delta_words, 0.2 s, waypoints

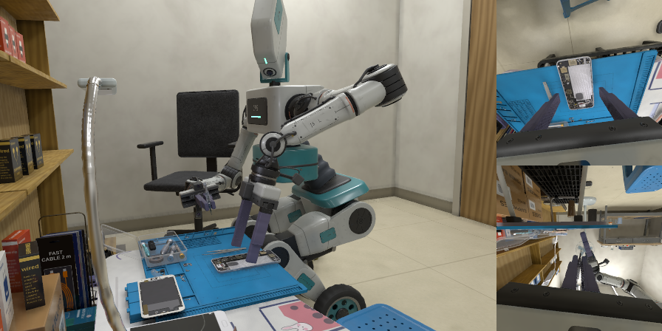R -127 289 1091, 33 0 -94, 93 -16 32, 9. L -21 335 847, -29 95 -10, 34 0 -94, 98. Camera 373, -1 16 99, 100 3 0

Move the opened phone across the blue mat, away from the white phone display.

R down 2 away 5 tipnear 3 tipleft 11 close 9 L up 1 away 1 cw 1
